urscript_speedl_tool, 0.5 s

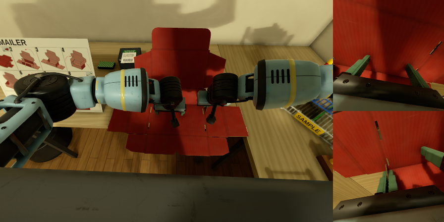R 172 481 364, 3 91 42, -100 1 4, 3. L 14 517 348, 1 96 27, -100 0 4, 100. Base. Head 2 56. Camera 1334, 0 82 57, 100 0 0

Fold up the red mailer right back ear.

speedl(in_tool([0.042, 0.001, 0.044, 0.01, -0.07, 0.01]), a=5) # right
rq_move(245) # right
speedl(in_tool([-0.001, 0.000, 0.000, 0.00, 0.00, 0.00]), a=5) # left
rq_move(24) # left
set_base([0.000, 0.000, 0.000])
set_head([0.00, 0.00])
